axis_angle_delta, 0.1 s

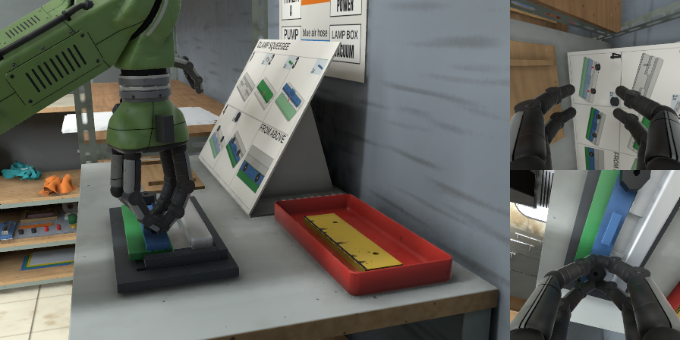R 422 -168 929, 0 0 -100, 95 30 0, 0, tips 20 -2 146, 18 8 146, -18 4 145, -18 -3 146. L 559 278 1023, 69 12 -71, 72 -9 68, 55, tips 18 35 146, 18 -35 147, -18 -35 146, -18 35 147. Base. Camera 331 -816 1155, 32 91 -25, 94 -33 -2

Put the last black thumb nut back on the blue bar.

right position: 0.0 0.1 -0.1; rotation: 0.00 0.00 -1.00 25.5; thumb: -0.1 0.9 -0.5; index: 0.0 -1.5 -0.7; middle: 0.0 -1.1 -0.6; ring: 0.0 1.4 -0.7
left position: 0.0 0.0 0.0; thumb: 0.0 0.0 0.0; middle: 0.0 0.0 0.0; ring: 0.0 0.0 0.0
base: 0.0 0.0 0.0
